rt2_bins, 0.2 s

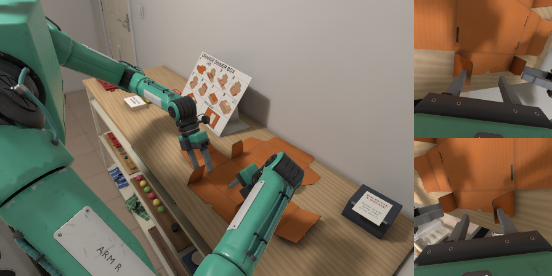R 539 -215 909, -16 52 -84, 24 -81 -54, 59. L 494 -57 910, 15 -51 -85, 25 -81 53, 68. Base. Camera 209 -625 1474, 38 73 -57, 90 -43 5

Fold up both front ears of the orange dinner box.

0 127 134 108 122 126 128 165 131 121 108 136 131 128 163 128 128 128
